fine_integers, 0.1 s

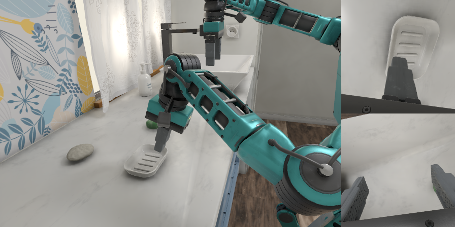R 483 -57 212, 0 0 -100, 0 100 0, 94. L 540 302 66, 32 0 -95, 95 0 32, 0. Camera 318 737 371, 36 -84 -41, -93 -37 -6
48299,-5656,21198,1,31413,8,9400,53975,30159,6554,20499,20409,3344,0

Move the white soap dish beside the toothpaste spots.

48295,-5662,21198,5,31415,10,9400,53767,30214,6226,20499,20411,3340,0
